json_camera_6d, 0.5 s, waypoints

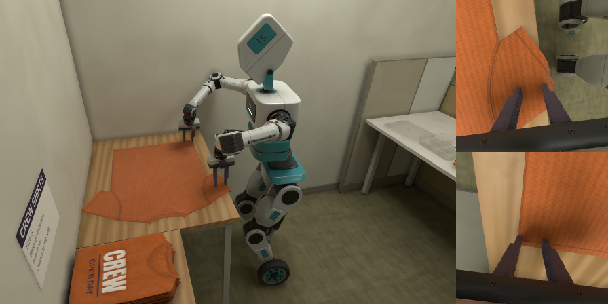R -255 -80 1977, -12 63 77, -96 13 -26, 41. L -38 163 1594, -2 86 52, 96 -13 26, 42. Base. Camera 1771, 2 -85 -52
{"right": {"position": [-0.255, -0.080, 1.977], "rotation": [0.266, 0.765, -0.586, -0.956, 0.134, -0.259], "gripper": 0.041}, "left": {"position": [-0.038, 0.163, 1.594], "rotation": [-0.290, -0.500, 0.816, 0.957, -0.134, 0.257], "gripper": 0.042}, "base": [0.000, 0.000, 0.000]}

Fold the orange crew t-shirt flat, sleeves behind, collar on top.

{"right": {"position": [-0.256, -0.074, 1.987], "rotation": [0.266, 0.766, -0.586, -0.956, 0.134, -0.259], "gripper": 0.041}, "left": {"position": [-0.038, 0.171, 1.599], "rotation": [-0.290, -0.501, 0.816, 0.957, -0.134, 0.257], "gripper": 0.042}, "base": [0.000, 0.000, 0.000]}
